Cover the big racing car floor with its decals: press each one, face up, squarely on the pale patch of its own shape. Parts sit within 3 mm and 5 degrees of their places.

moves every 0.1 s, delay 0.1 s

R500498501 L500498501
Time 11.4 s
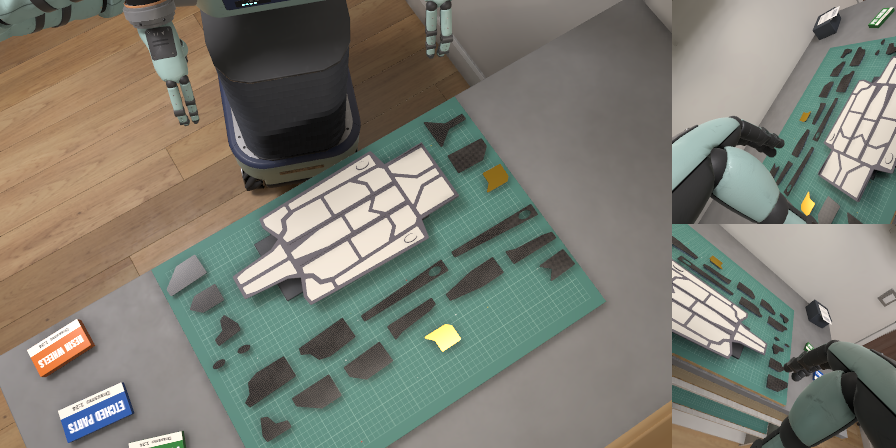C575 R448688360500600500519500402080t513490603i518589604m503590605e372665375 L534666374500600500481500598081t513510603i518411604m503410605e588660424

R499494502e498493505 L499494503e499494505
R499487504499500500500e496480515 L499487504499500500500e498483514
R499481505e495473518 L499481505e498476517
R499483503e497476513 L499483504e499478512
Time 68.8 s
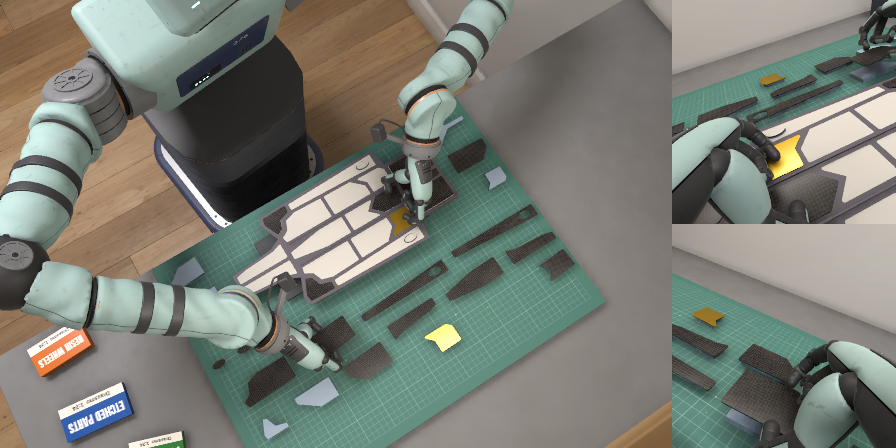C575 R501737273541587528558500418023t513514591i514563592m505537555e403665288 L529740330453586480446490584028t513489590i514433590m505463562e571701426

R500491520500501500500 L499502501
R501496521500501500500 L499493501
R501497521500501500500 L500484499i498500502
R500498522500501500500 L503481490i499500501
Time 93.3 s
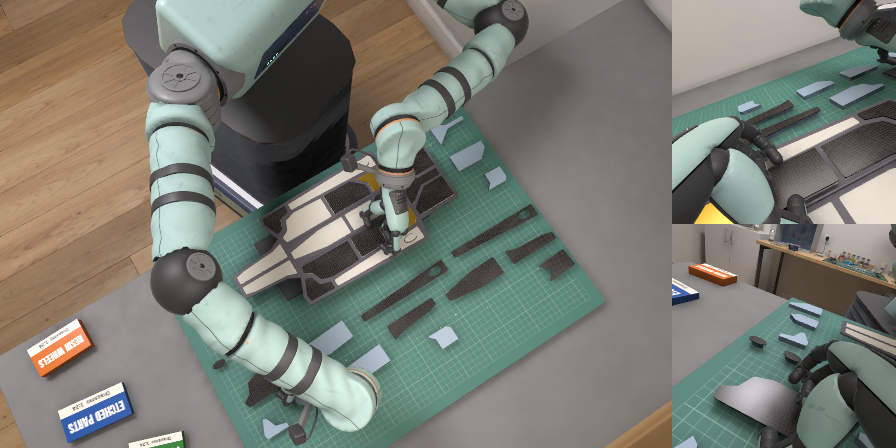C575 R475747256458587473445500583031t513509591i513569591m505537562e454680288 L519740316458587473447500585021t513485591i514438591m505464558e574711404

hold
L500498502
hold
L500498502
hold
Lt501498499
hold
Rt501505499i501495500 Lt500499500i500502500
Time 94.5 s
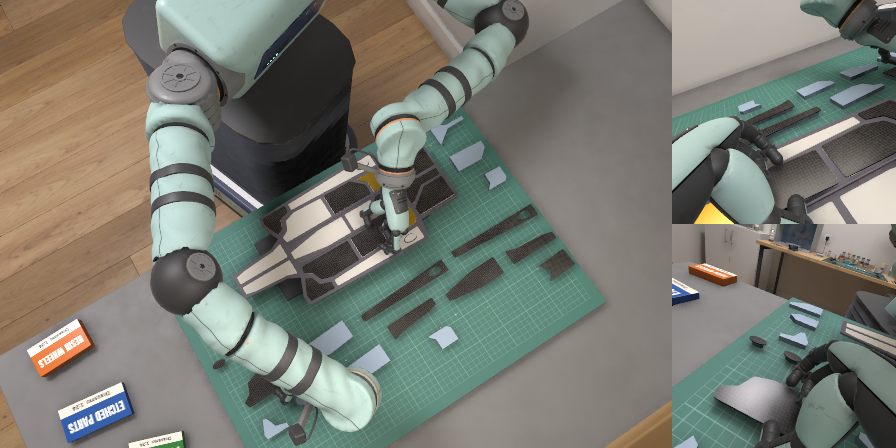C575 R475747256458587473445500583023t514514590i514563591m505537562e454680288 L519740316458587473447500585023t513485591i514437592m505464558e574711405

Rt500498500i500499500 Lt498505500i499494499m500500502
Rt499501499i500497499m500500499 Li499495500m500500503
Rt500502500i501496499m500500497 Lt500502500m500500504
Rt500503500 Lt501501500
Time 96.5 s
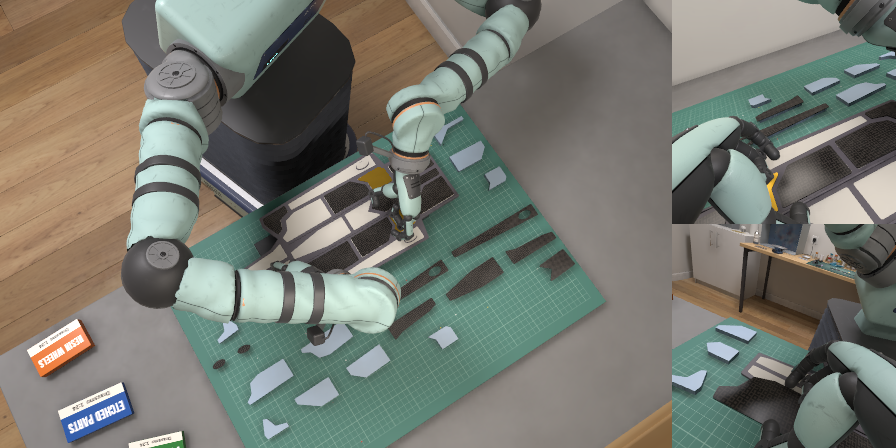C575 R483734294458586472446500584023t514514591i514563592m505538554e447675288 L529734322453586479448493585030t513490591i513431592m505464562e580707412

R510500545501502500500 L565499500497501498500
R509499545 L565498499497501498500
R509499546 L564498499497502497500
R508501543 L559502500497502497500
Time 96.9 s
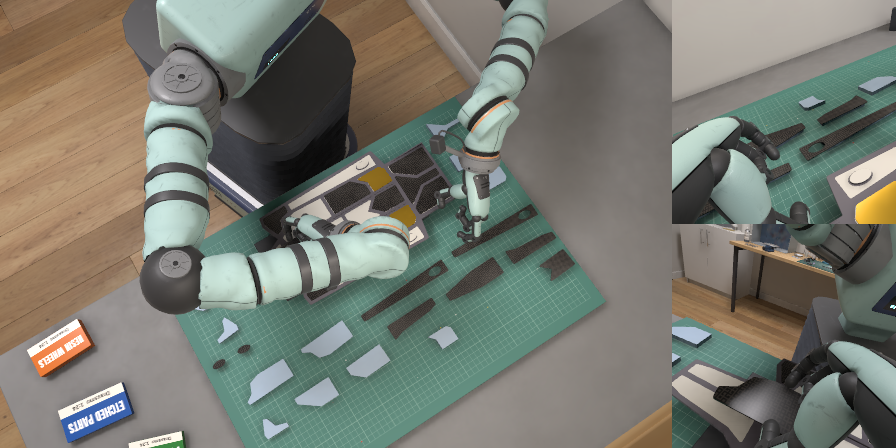C575 R487734313457586473446500584023t514514591i514563592m505538554e453680287 L558734321455586477451498587030t513490591i513431592m505464562e585709423

R507503536501502500500 L550507501497501498500
R505506526 L536512501497500499500
R502508516 L519517500498500499500
R500506508 L508514500
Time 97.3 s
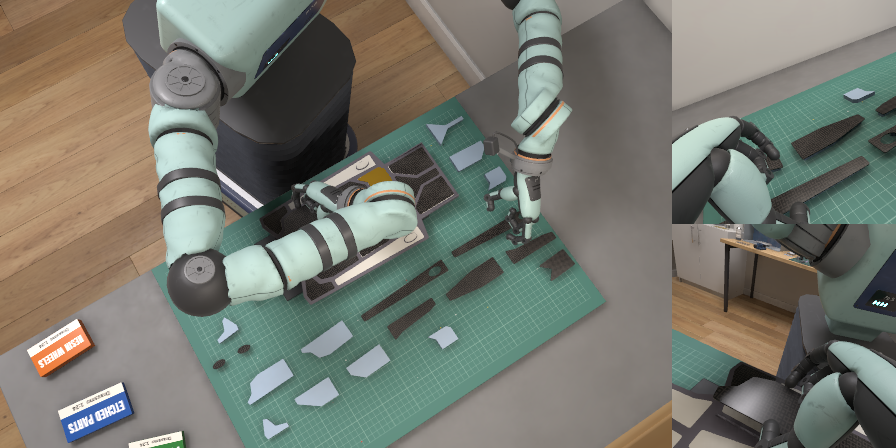C575 R489737325457586474448500585023t514514591i514563592m505538554e458686287 L575740321456586474452501588030t513490591i513431592m505464562e586714426

L502506501
R500500501
hold
hold
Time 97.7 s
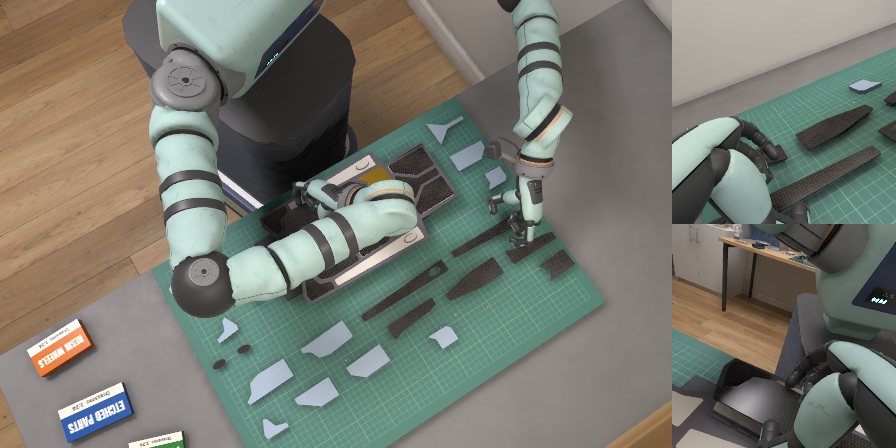C575 R489738325457587474448499585023t514514591i514563592m505538554e459686287 L576742321457586474451502587030t513490591i513431592m505464562e585715427

hold
hold
R499499501
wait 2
R499502501499500499500
R499505501
R499505501
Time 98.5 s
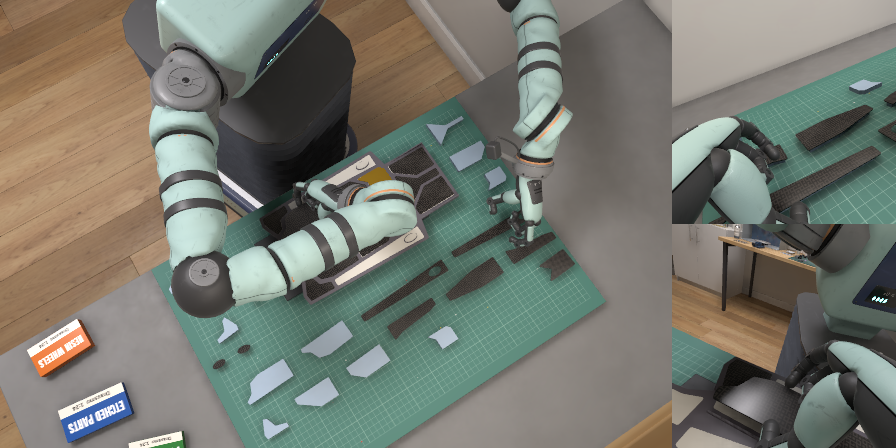C575 R489739325458587474448500585023t514514591i514563592m505538554e459687287 L576742321457586474452502587030t513490591i513431592m505464562e585715427

R500504501
hold
hold
hold
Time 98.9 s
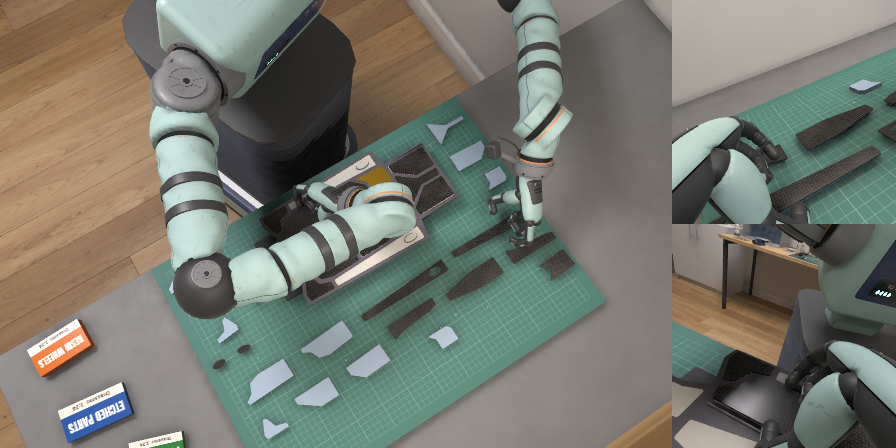C575 R489740325458587474448500585023t514514591i514563592m505538554e459688287 L576742321457586474452502587030t513490591i513431592m505464562e585715427

hold
Rt500503499i500496499
Rt500501500i500499500
Rt500499500i500501500
hold
Rt499497500i500503500
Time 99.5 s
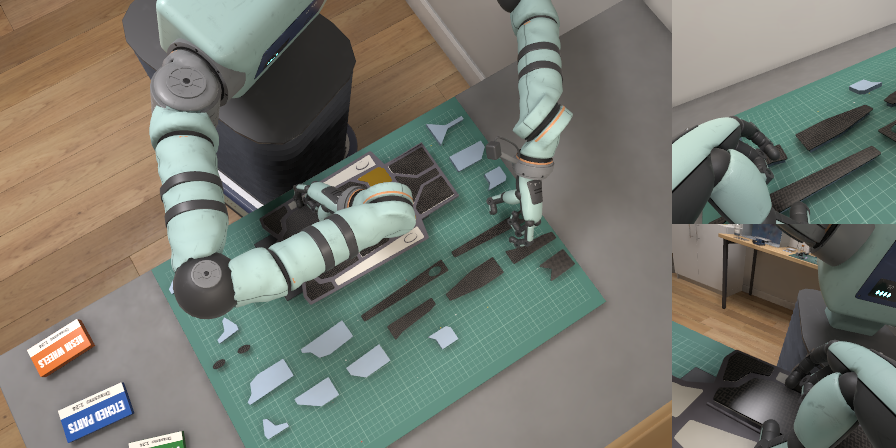C575 R489740325458587474448500585024t514514591i514564592m505538554e459688287 L576742321457586474451502587030t513490591i513431592m505464562e585715427

Rt499495501i499506500m500499503
Rt499496500m500499505
Rm500499506
Rm500500505
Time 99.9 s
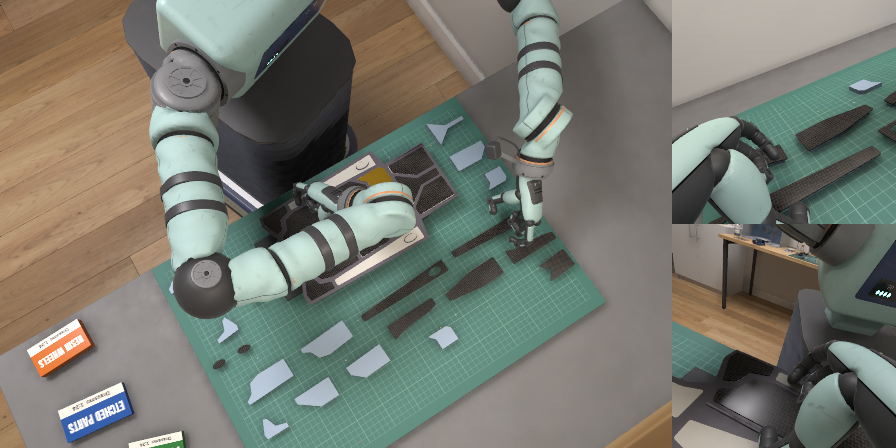C575 R489740325458587474448500585031t513509591i513569592m505537559e459688287 L576742321457586474451502587030t513490591i513431592m505464562e585715427

hold
R500498499
R506493489495500497500m500500501
R511489481491500495500
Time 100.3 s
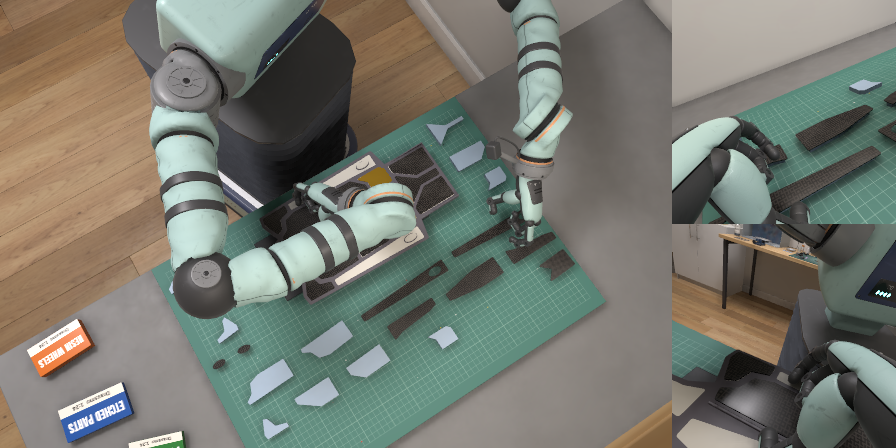C575 R491739323459587471448504585031t512509591i513569592m505537562e459686287 L576742321457586474451502587030t513490591i513431592m505464562e585715427

R508495486493500496500 L499498501
R503504496
R500508500
R499508501
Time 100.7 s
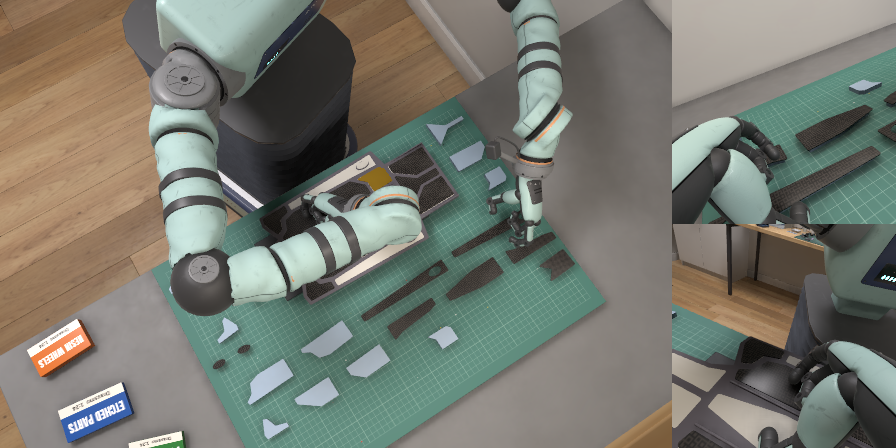C575 R493740319462586466448510585031t512509591i513569591m505537562e459685287 L576742321457586474451502587030t513490591i513431592m505464562e585715427

R499505501
R499502500
R500493499i498503502
R500484499500499500500
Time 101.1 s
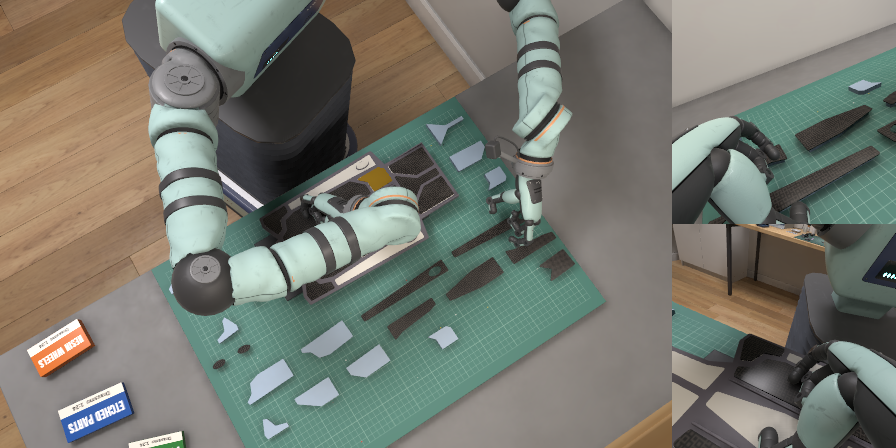C575 R493740319462586466448510585031t512509591i513569591m505537562e459685287 L576742321457586474451502587030t513490591i513431592m505464562e585715427

R502481498500493500500
R506484496500484500500i500499500
R511491491500471501500
R516496487500460501500
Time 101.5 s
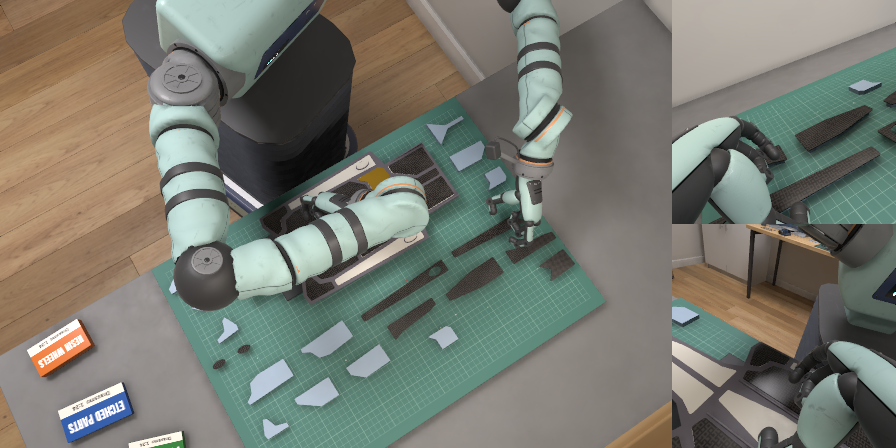C575 R496734315471586459429509569031t512509591i513570592m505537562e464678290 L575741321457586474452502587030t513490591i513431592m505464562e585715427

R519498484500456501500
R518498483500455502500
R517498483500454502500
R518498482500454501500
